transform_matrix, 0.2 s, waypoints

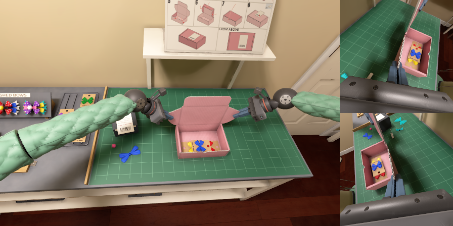R 708 -162 158, 11 70 -71, 98 -18 -3, 2. L 699 154 157, 15 -69 -71, -97 -23 3, 2. Base. Camera 249 224 796, 59 -9 -80, -5 -100 7
right matrix: 0.150 0.983 0.109 0.708 0.690 -0.183 0.700 -0.162 0.708 -0.030 -0.706 0.158; gripper: 0.002
left matrix: 0.185 -0.972 0.147 0.699 -0.683 -0.234 -0.692 0.154 0.707 0.027 -0.707 0.157; gripper: 0.002
base: 0.000 0.000 0.000

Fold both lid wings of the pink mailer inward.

right matrix: 0.278 0.930 0.241 0.698 0.655 -0.367 0.661 -0.159 0.703 -0.025 -0.711 0.158; gripper: 0.000
left matrix: 0.306 -0.909 0.282 0.689 -0.638 -0.416 -0.649 0.150 0.707 0.019 -0.707 0.157; gripper: 0.000
